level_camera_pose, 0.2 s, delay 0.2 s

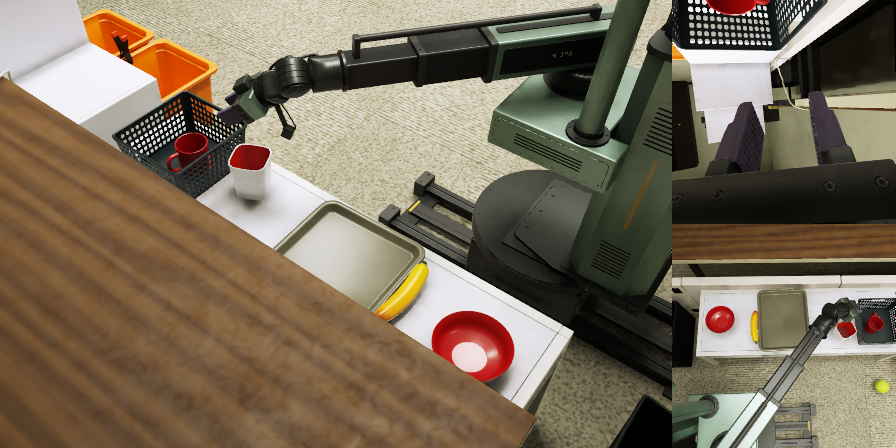R -232 867 1159, -78 59 21, -22 6 -97, 42. Camera 1546, 0 73 69, 100 0 0
R442717540422559521478506403042

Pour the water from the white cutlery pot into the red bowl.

R442728540421558521478506403042
